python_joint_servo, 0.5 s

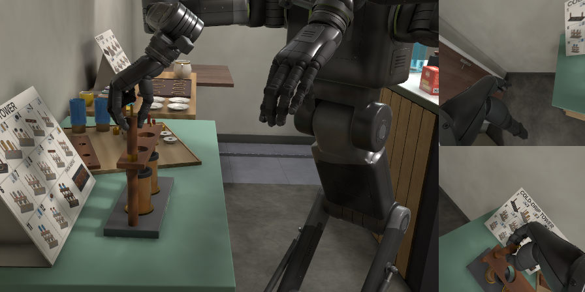R joints 85 30 -87 92 48 -90 89, 566 -148 254, 0 0 -100, 89 -46 0, 13, tips 13 32 124, 23 60 125, 6 59 125, -10 43 56, -22 42 51. L joints 114 49 -110 109 71 -66 66, 512 200 344, 0 0 -100, -100 0 0, 96, tips 15 12 123, 21 -106 124, 4 -106 125, -13 -107 122, -28 -104 102. Torso joints 377. Base. Camera 1140 632 528, -70 -65 -31, -69 72 4
right.servo_j([1.480, 0.523, -1.527, 1.600, 0.843, -1.563, 1.556])
right.gripper.move(0.013)
right.move_thumb(0.013, 0.032, 0.124)
right.move_index(0.023, 0.060, 0.125)
right.move_middle(0.006, 0.059, 0.125)
right.move_ring(-0.010, 0.043, 0.056)
right.move_little(-0.022, 0.042, 0.051)
left.servo_j([1.995, 0.849, -1.914, 1.901, 1.238, -1.146, 1.152])
left.gripper.move(0.096)
left.move_thumb(0.015, 0.012, 0.123)
left.move_index(0.021, -0.106, 0.124)
left.move_middle(0.004, -0.106, 0.125)
left.move_ring(-0.013, -0.107, 0.122)
left.move_little(-0.028, -0.104, 0.102)
torso.move(0.377)
base.move(0.000, 0.000, 0.000)

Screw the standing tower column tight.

right.servo_j([1.476, 0.485, -1.519, 1.568, 0.835, -1.637, 1.648])
right.gripper.move(0.000)
right.move_thumb(0.020, 0.064, 0.110)
right.move_index(0.020, 0.043, 0.118)
right.move_middle(0.006, 0.047, 0.119)
right.move_little(-0.021, 0.042, 0.051)
